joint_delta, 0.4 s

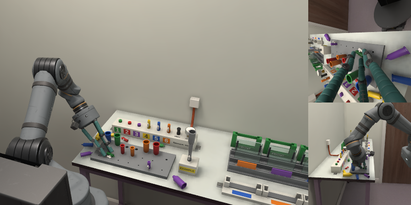R joints -70 53 49 94 -60 81 -26, 449 77 856, -19 -64 -75, -73 60 -33, 27. Torso joints 701. Base. Camera -390 -394 1641, 82 27 -50, 32 -95 2

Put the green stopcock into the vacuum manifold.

R499502502501500495504473
